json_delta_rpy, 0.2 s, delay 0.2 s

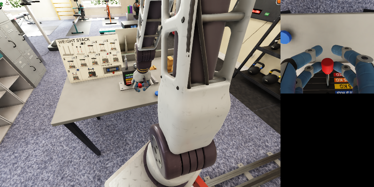R 656 -178 883, 18 -8 -98, 42 91 0, 16, tips 18 -16 147, 18 16 146, -18 18 147, -18 -18 147. Base. Head -41 46. Camera 292 138 1329, 53 -45 -72, -65 -76 0

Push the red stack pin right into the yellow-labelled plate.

{"arm": {"position": {"x": 2.0, "y": -1.3, "z": -0.4}, "middle": {"middle_x": 0.0, "middle_y": -1.0, "middle_z": 0.0}}}
